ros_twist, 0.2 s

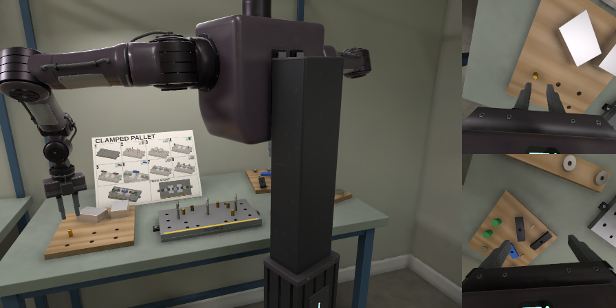R 333 -382 189, 0 0 -100, -28 96 0, 110. L 480 405 97, 0 -1 -100, -4 -100 1, 29. Base. Camera -537 547 525, 76 -59 -27, -62 -79 -2

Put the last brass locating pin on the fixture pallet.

right_twist: {linear: {x: 0.000, y: 0.002, z: 0.001}, angular: {x: 0.00, y: 0.00, z: 0.00}}
right_gripper: {position: 0.110}
left_twist: {linear: {x: 0.010, y: 0.036, z: -0.067}, angular: {x: 0.00, y: 0.00, z: 0.00}}
left_gripper: {position: 0.029}
cmd_vel: {linear: {x: 0.000, y: 0.000}, angular: {z: 0.00}}
